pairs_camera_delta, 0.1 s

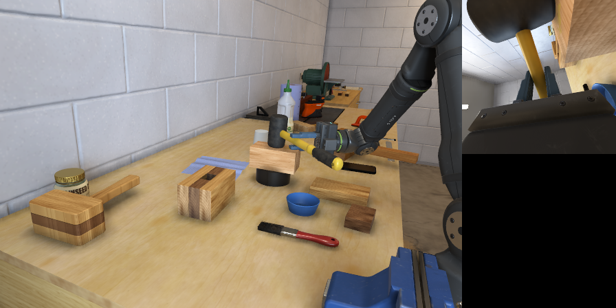R 187 -37 955, -98 1 -18, -4 95 30, 24. Camera 1318, 3 -95 -31

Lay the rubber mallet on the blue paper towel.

position x=-2 y=-46 z=+0 rotation rx=+6.5 ry=-0.9 rz=+2.7 grip=-23
